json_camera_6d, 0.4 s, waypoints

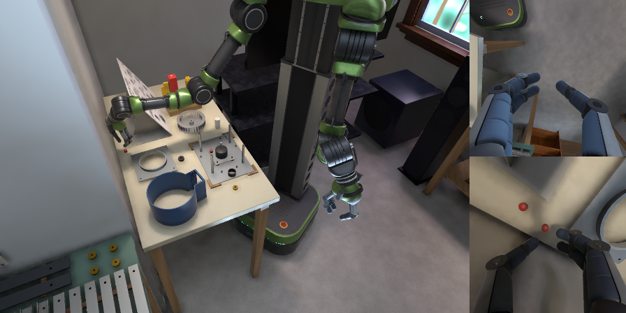R -532 -72 1467, 0 70 71, 88 34 -34, 27, tips 0 -22 145, 12 22 146, -12 22 147. L 333 180 1003, -1 70 71, 65 54 -53, 25, tips 0 22 146, 12 -20 147, -12 -20 147. Base. Camera 1867, 1 -70 -71
{"right": {"position": [-0.532, -0.072, 1.467], "rotation": [0.479, -0.626, 0.616, 0.878, 0.342, -0.336], "gripper": 0.027, "thumb": [0.000, -0.022, 0.145], "index": [0.012, 0.022, 0.146], "middle": [-0.012, 0.022, 0.147]}, "left": {"position": [0.333, 0.180, 1.003], "rotation": [0.760, -0.458, 0.462, 0.650, 0.543, -0.532], "gripper": 0.025, "thumb": [0.000, 0.022, 0.146], "index": [0.012, -0.020, 0.147], "middle": [-0.012, -0.020, 0.147]}, "base": [0.000, 0.000, 0.000]}

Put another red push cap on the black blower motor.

{"right": {"position": [-0.541, -0.061, 1.484], "rotation": [0.437, -0.639, 0.633, 0.900, 0.312, -0.305], "gripper": 0.027, "thumb": [0.000, -0.023, 0.145], "index": [0.012, 0.021, 0.147], "middle": [-0.012, 0.022, 0.147]}, "left": {"position": [0.333, 0.180, 1.003], "rotation": [0.760, -0.458, 0.461, 0.650, 0.542, -0.532], "gripper": 0.025, "thumb": [0.000, 0.022, 0.146], "index": [0.012, -0.020, 0.147], "middle": [-0.012, -0.021, 0.147]}, "base": [0.000, 0.000, 0.000]}
